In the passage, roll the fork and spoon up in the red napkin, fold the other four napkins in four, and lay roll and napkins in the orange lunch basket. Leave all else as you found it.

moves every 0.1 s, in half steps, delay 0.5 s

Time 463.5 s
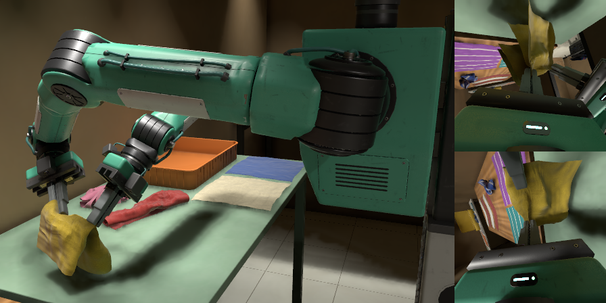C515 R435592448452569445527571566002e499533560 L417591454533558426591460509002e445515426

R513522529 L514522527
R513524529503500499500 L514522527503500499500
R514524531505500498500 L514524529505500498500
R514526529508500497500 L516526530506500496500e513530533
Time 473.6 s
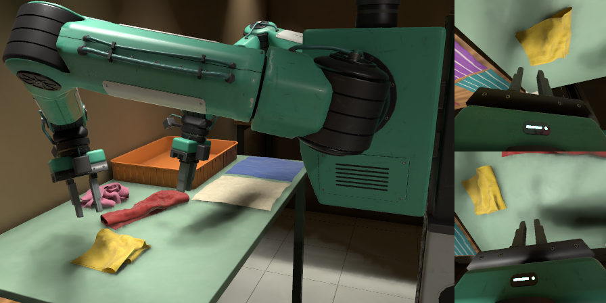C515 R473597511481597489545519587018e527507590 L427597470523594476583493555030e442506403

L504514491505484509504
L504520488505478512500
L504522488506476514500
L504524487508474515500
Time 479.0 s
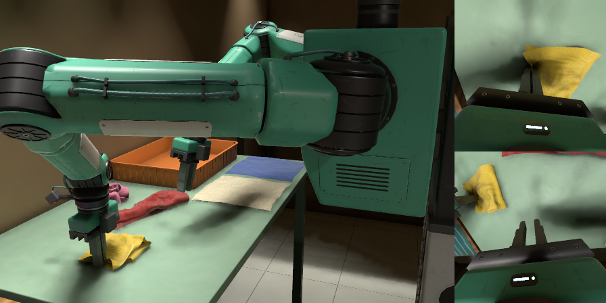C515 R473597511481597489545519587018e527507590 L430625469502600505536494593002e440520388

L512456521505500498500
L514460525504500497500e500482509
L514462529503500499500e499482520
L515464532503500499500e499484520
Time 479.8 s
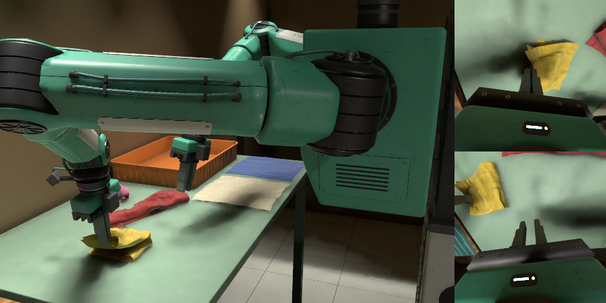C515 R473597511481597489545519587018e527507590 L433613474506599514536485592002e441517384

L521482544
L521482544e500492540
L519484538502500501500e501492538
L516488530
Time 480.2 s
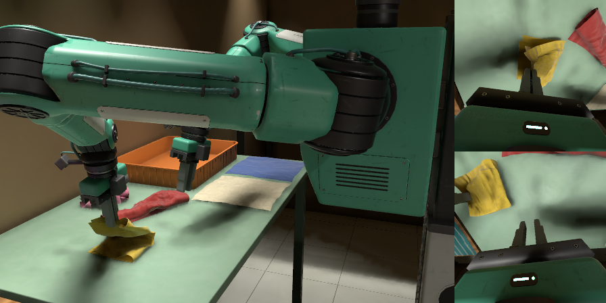C515 R473597511481597489545519587018e527507590 L436607481506599515536484592002e441513389

L510494516
hold
hold
hold
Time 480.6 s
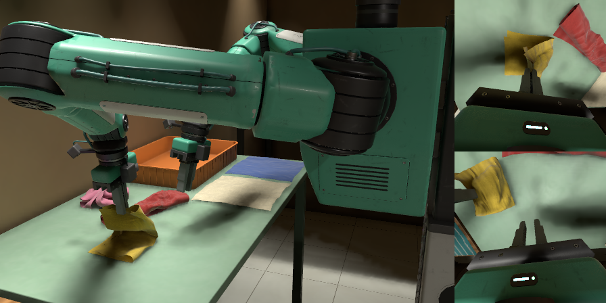C515 R473597511481597489545519587018e527507590 L440603490506599515536484592002e441512397

L503498499
L500500496504500497500
L496506485511500496500
L491512473519500494500
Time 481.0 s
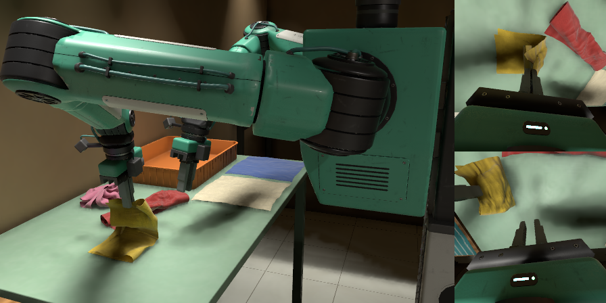C515 R473597511481597489545519587018e527507590 L442602495506599515536483592002e441511401

L489516468521500493500
L489518468522500491500
L491518473522500491500
L492520476520500492500
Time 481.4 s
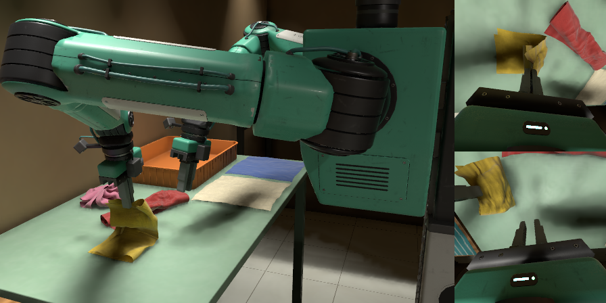C515 R473597511481597488545519587018e527507590 L442602494507598517536481591002e441511400

L494524477520500492500
L495524479521500493500
L495526482521500495500e510542462
L495528482519500494500
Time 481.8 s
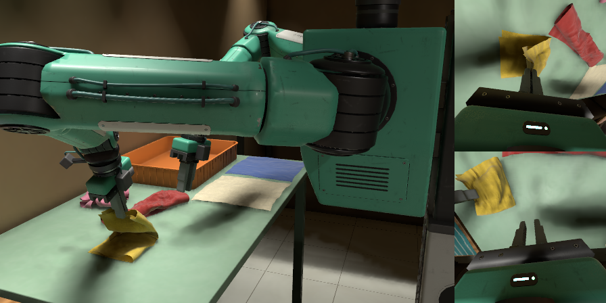C515 R473597511481597489545519587018e527507590 L439606488513594532534465587002e441518386

L495530484517500493500
L496530485517500493500
L499528488516500495500
L500522491513498497500
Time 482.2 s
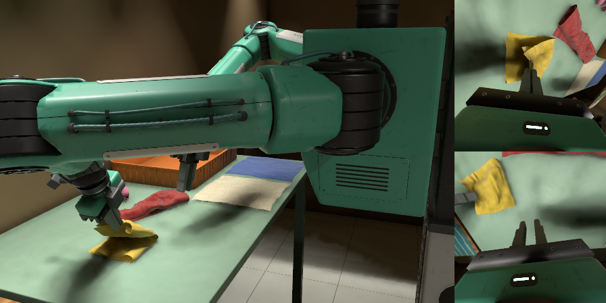C515 R473597511481597489545519587018e527507590 L438610484518588545532452582002e442528374

L500510496505498498500
hold
hold
hold
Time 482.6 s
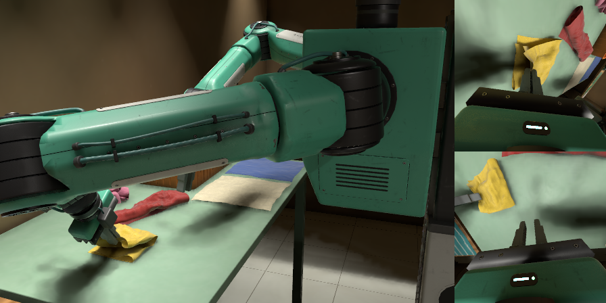C515 R473597511481597489545519587018e527507590 L436618480523579557529439574002e445537367

hold
hold
L504498502
hold
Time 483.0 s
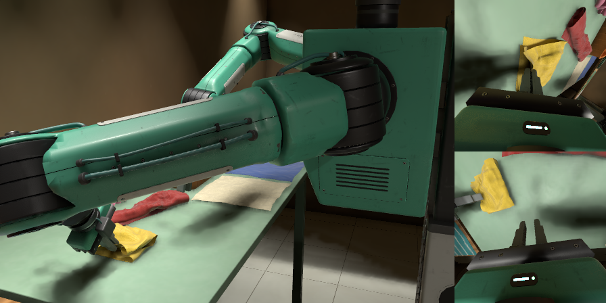C515 R473597511481597489545519587018e527507590 L436620479523577560527436572002e446542364

hold
hold
L501504498500502500500
L501510494
L501508494
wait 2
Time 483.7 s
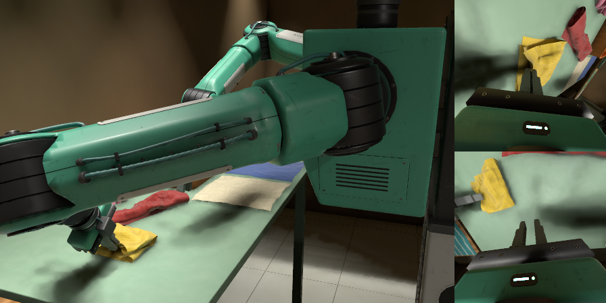C515 R473597511481597489545519587018e527507590 L436620480523577560527436572002e446542364

hold
L502498501500500500510
L503498504500500500508
L504496504
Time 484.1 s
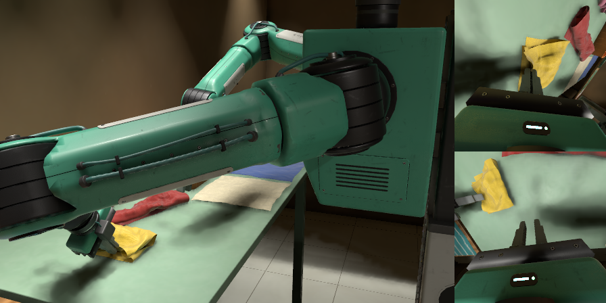C515 R473597511481597489545519587018e527507590 L436621479524577560528436571002e447543364

L504496504500500500506
L503494504
L503494504
hold
L501494498
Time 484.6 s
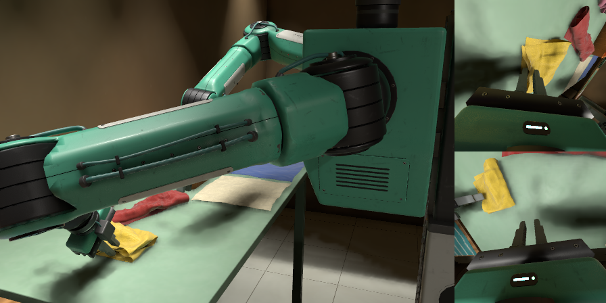C515 R473597511481597489545519587018e527507590 L436621479524577560528436571010e447543364

L497492487
L493492479
L493492474e505496485
L493490474e504492487
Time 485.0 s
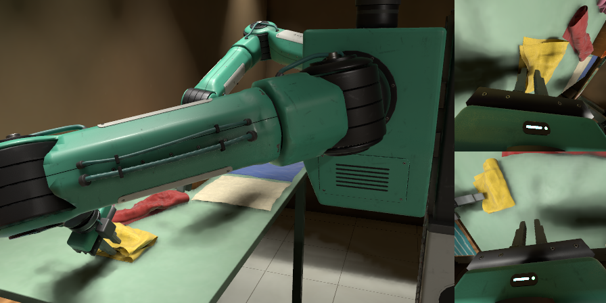C515 R473597511481597489545519587018e527507590 L436621480524577560528436571016e446543365

L494486481498500504500
L497482492496502504500
L495474497489504508500
L493468496483506512506
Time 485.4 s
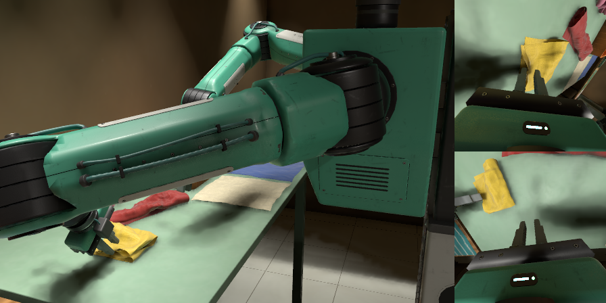C515 R473597511481597489545519587018e527507590 L435620478524577560528436571016e447542363

L490460497478506514500
L490458497472508515500
L488456496470510516500
L488456496470510516508e486440547
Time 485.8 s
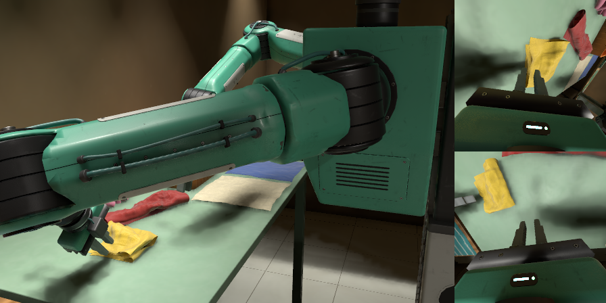C515 R473597511481597489545519587018e527507590 L433618474523577559529437572016e448539360

L488458496472508515500e489444546
L488460496473508514500e492448543
L491466496477508511500e494462539
L495474497482506509500
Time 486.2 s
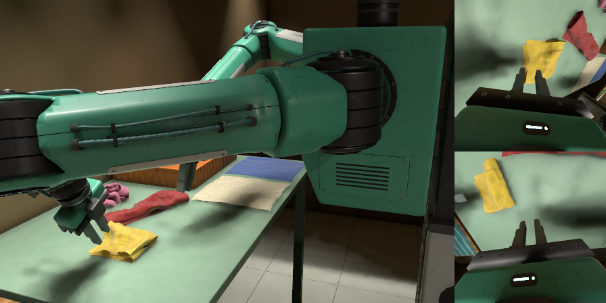C515 R473597511481597489545519587018e527507590 L431610473517588545539452579022e445529365

L498486499
hold
L503498499500500500500
hold
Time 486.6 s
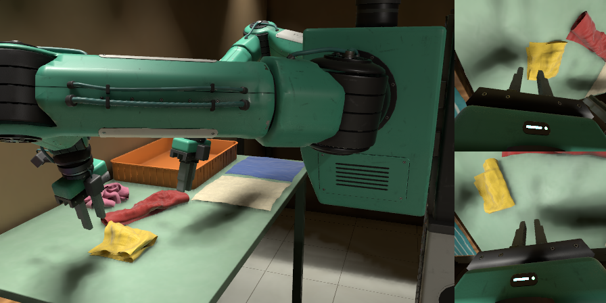C515 R473597511481597489545519587018e527507590 L428602472510596527547472583030e443517374

R503498499 L504498497500502500500
R506500492499508497500 L512500490499508502500
R511502483498518495500 L522500482498516504500
R513504478498524495500 L529502477499522506500
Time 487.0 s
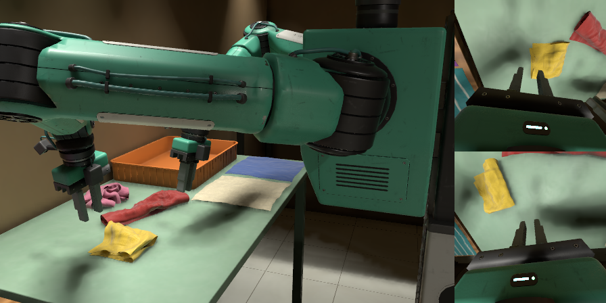C515 R473597511481597489545519587018e527507590 L427598472506598516551483584030e442513377

R516502477498526495504 L533502474499524506500
R517502475496528494500 L537504471498528504500
R519504471496530494500e477502480 L539504470497530505500e506496483
R519506471497532492500 L540504468497530505500e506494483
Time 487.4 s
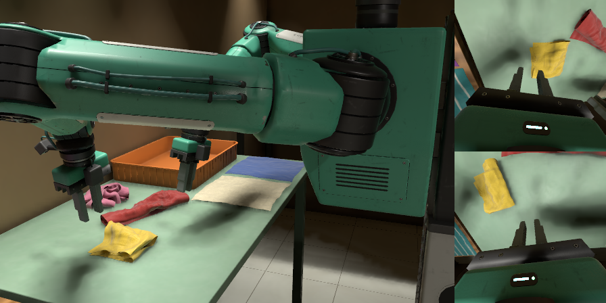C515 R473598510481598489547519586018e526507590 L428598471506599516554483583030e443513376

R520506469497534492504 L543504468497532505503e506496483
R520506468497534492500 L544504466496534504500
R520506468499536493500 L545504464496534504500
R520504468499538493500 L546504465496536504500
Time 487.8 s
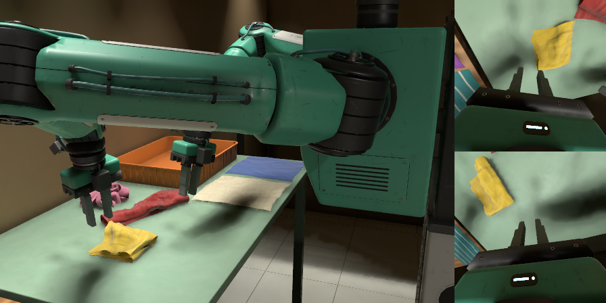C515 R476598505483598490563518575022e523508587 L434599466505599514568486572030e444513371

R521504466499536493505 L546506465497536505500
R521506466499536493500 L546506465497536505500
R521506466499538493500 L547504463496536504500
R520504468498538495500 L546504465494536504500e506494483
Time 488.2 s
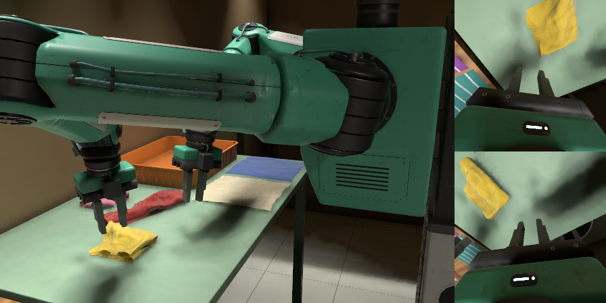C515 R480600499487599492581515557026e517509582 L443600459504599511584491554033e445511366

R522504469498536495504 L546504465496534503507e509494487
R521506470499534493500 L545504467496534503500
R520506469501534494500e477506466 L543504468496532503500
R517504470500534496500 L540504468496532503500
